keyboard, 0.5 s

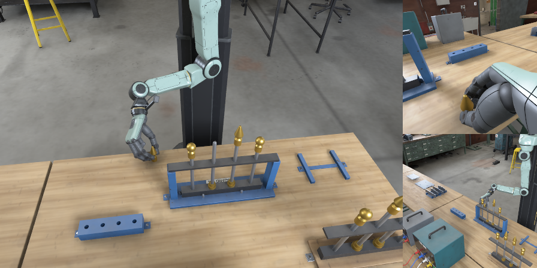R -188 848 713, 54 75 -39, -59 0 -81, 13, tips 20 39 148, 31 70 149, 8 73 150, -13 49 71. Camera 881, 1 72 70, 100 -1 0

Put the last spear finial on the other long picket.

> d21 r83 s12 q1 x13 ring 0 1 -3
